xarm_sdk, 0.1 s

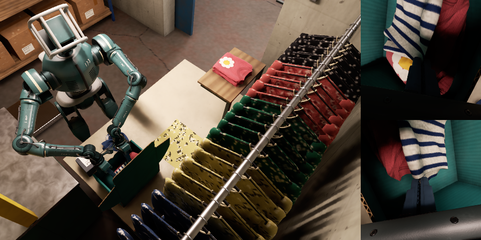R 575 -169 80, 49 17 -85, 86 9 51, 2. L 558 -48 77, 51 -4 -86, -86 -10 -50, 3. Base. Camera 1202 -282 1501, -38 38 -84, 67 74 3
right.set_servo_cartesian([575.5, -168.6, 80.4, 149.2, -5.8, 99.3])
right.set_gripper_position(18)
left.set_servo_cartesian([558.4, -47.5, 76.9, -149.7, -5.1, -86.2])
left.set_gripper_position(24)
base.move(0.0, 0.0, 0.0)

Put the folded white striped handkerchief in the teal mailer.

right.set_servo_cartesian([575.5, -168.6, 75.9, 149.2, -5.8, 99.1])
right.set_gripper_position(43)
left.set_servo_cartesian([558.9, -48.5, 73.9, -149.7, -5.1, -86.2])
left.set_gripper_position(42)
